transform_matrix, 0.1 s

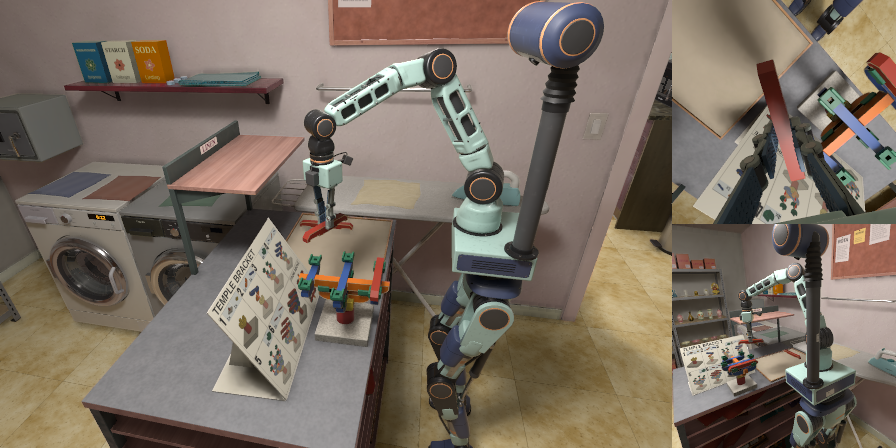R 471 198 280, 0 -1 -100, -88 48 0, 19. Base. Camera 182 1160 844, 22 -84 -50, -97 -24 -3
matrix: -0.480 -0.877 -0.004 0.471 -0.877 0.480 -0.007 0.198 0.008 0.000 -1.000 0.280; gripper: 0.019
base: 0.000 0.000 0.000

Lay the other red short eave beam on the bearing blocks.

matrix: -0.281 -0.960 0.002 0.479 -0.960 0.281 0.005 0.248 -0.005 -0.001 -1.000 0.266; gripper: 0.010
